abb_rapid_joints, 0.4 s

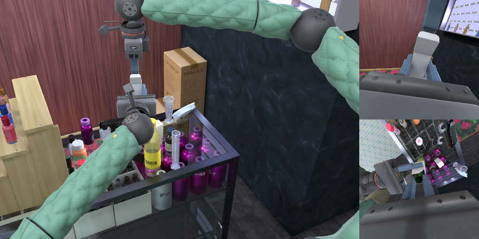R joints 113 3 -96 67 115 -94 -6, 829 205 374, -4 2 -100, 94 -34 -4, 20. L joints 64 58 -59 124 7 -44 69, 830 205 320, 94 -34 0, -34 -94 0, 34. Torso joints 563. Base. Camera -106 534 916, 72 -37 -59, -45 -89 2
T_ROB_R: MoveAbsJ [112.6,3.0,-96.0,66.8,114.6,-94.2,-6.4], vmax, fine, tool0;
T_ROB_R: g_MoveTo 19.9;
T_ROB_L: MoveAbsJ [63.5,57.5,-59.1,124.1,7.3,-43.5,69.1], vmax, fine, tool0;
T_ROB_L: g_MoveTo 34.0;
Set_torso [562.8];
Set_base [0.0,0.0,0.0];

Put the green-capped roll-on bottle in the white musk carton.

T_ROB_R: MoveAbsJ [111.9,3.1,-96.0,67.3,114.4,-93.8,-6.2], vmax, fine, tool0;
T_ROB_R: g_MoveTo 29.9;
T_ROB_L: g_MoveTo 29.2;
